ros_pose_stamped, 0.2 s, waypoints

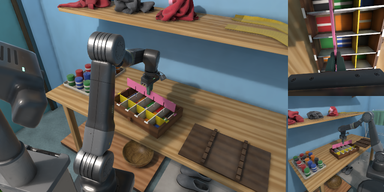R 566 -108 127, 2 4 -100, -89 46 0, 3. Base. Camera -315 -293 768, 78 19 -60, 24 -97 1
pose: {position: {x: 0.5660, y: -0.1083, z: 0.1272}, orientation: {x: -0.521, y: 0.853, z: 0.013, w: 0.021}}
gripper: {position: 0.0033}
base: {forward: 0.0000, left: 0.0000, turn_left: 0.000}

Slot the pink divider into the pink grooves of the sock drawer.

pose: {position: {x: 0.5654, y: -0.1089, z: 0.1196}, orientation: {x: -0.518, y: 0.855, z: 0.014, w: 0.021}}
gripper: {position: 0.0002}
base: {forward: -0.0001, left: 0.0000, turn_left: 0.000}
